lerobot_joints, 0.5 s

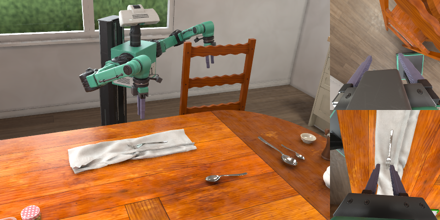R joints 89 94 -63 87 -92 116 -54, 337 -456 900, 1 0 -100, 72 -70 0, 28. L joints 106 83 -77 124 100 -108 42, 403 329 917, 17 5 -99, 0 -100 -5, 80. Torso joints 570. Camera 937 -1568 1552, -36 82 -45, 91 42 4
{"right_j1.pos": 89.5, "right_j2.pos": 94.3, "right_j3.pos": -63.4, "right_j4.pos": 86.6, "right_j5.pos": -91.5, "right_j6.pos": 115.6, "right_j7.pos": -53.7, "right_grip.pos": 36, "left_j1.pos": 106.4, "left_j2.pos": 82.5, "left_j3.pos": -76.8, "left_j4.pos": 123.6, "left_j5.pos": 100.0, "left_j6.pos": -107.7, "left_j7.pos": 42.2, "left_grip.pos": 100, "t1.pos": 569.9}

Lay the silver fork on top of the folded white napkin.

{"right_j1.pos": 60.8, "right_j2.pos": 103.9, "right_j3.pos": -37.3, "right_j4.pos": 87.7, "right_j5.pos": -83.7, "right_j6.pos": 114.3, "right_j7.pos": -57.5, "right_grip.pos": 36, "left_j1.pos": 102.4, "left_j2.pos": 82.4, "left_j3.pos": -72.6, "left_j4.pos": 123.7, "left_j5.pos": 99.7, "left_j6.pos": -108.1, "left_j7.pos": 42.3, "left_grip.pos": 100, "t1.pos": 569.9}
